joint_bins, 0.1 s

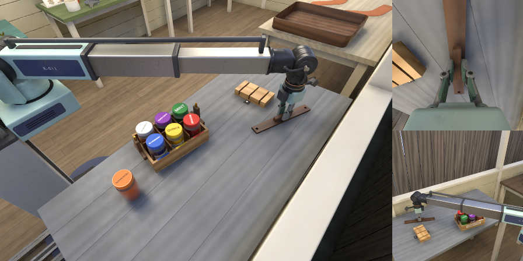R joints 52 89 255 255 0 -89 -30, 639 -770 29, 0 0 -100, -39 -92 0, 15. Torso joints 601. Base. Camera 10 -925 621, 46 46 -76, 66 -75 -6

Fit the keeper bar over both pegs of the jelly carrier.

128 128 128 128 128 128 128 0 128 128 128 128
